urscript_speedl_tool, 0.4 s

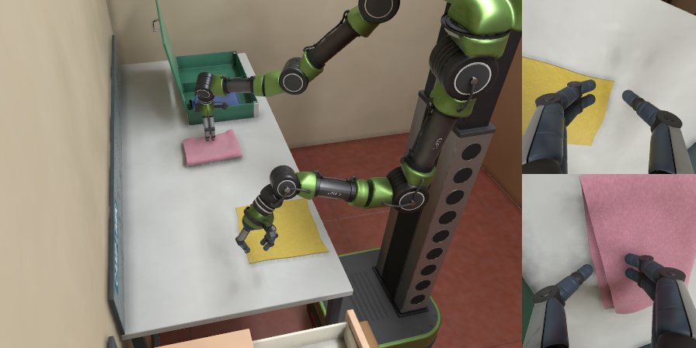R -201 1125 1576, 5 98 -22, 20 -22 -96, 45, tips 0 -32 146, 12 30 147, -12 31 147. L -7 1064 931, -5 100 -2, -92 -5 -40, 37, tips 0 28 146, 12 -27 147, -12 -27 147. Base. Camera 1953, 0 65 76, 100 -1 0

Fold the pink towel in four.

speedl(in_tool([0.001, -0.001, 0.011, 0.00, 0.00, 0.00]), a=5) # right
rq_move(163) # right
set_thumb([0.000, 0.000, 0.000]) # right
set_index([0.000, 0.000, -0.002]) # right
set_middle([0.000, 0.000, 0.000]) # right
speedl(in_tool([0.000, 0.000, 0.000, 0.00, 0.00, 0.00]), a=5) # left
rq_move(180) # left
set_thumb([0.000, 0.000, 0.000]) # left
set_index([0.000, 0.000, 0.000]) # left
set_middle([0.000, 0.000, 0.000]) # left
set_base([0.000, 0.000, 0.000])
